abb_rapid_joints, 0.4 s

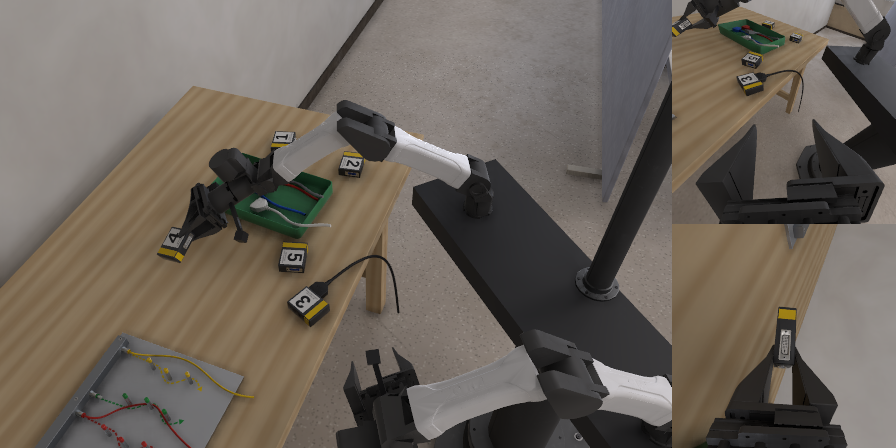R joints -23 60 65 -10 74 82, 725 -482 90, 90 -8 -43, 42 -3 90, 24. L joints 15 55 60 68 28 100, 484 10 141, -26 -84 -47, -96 17 22, 75. Camera 724 499 1096, -24 -64 -73, -92 39 -4
T_ROB_R: MoveAbsJ [-22.7,60.5,65.3,-9.5,74.1,81.9], vmax, fine, tool0;
T_ROB_R: g_MoveTo 24.4;
T_ROB_L: MoveAbsJ [15.0,55.5,60.2,67.9,28.1,100.1], vmax, fine, tool0;
T_ROB_L: g_MoveTo 74.7;

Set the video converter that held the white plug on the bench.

T_ROB_R: MoveAbsJ [-23.5,70.6,55.1,-9.1,74.7,82.1], vmax, fine, tool0;
T_ROB_R: g_MoveTo 14.4;
T_ROB_L: MoveAbsJ [14.1,56.8,58.6,71.2,26.4,97.4], vmax, fine, tool0;
